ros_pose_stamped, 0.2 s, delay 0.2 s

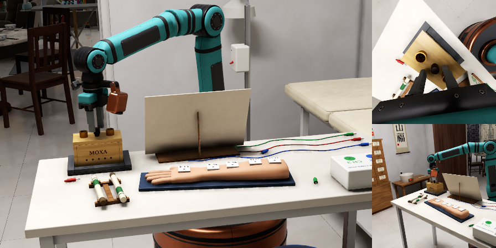R 557 -317 141, 0 1 -100, -97 22 0, 40. Camera 2256 375 698, -93 -21 -30, -21 98 -3
pose: {position: {x: 0.5572, y: -0.3170, z: 0.1413}, orientation: {x: -0.623, y: 0.782, z: 0.003, w: 0.004}}
gripper: {position: 0.0401}

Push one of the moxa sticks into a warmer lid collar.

pose: {position: {x: 0.6502, y: -0.2911, z: 0.1628}, orientation: {x: -0.506, y: 0.859, z: 0.049, w: 0.070}}
gripper: {position: 0.0327}
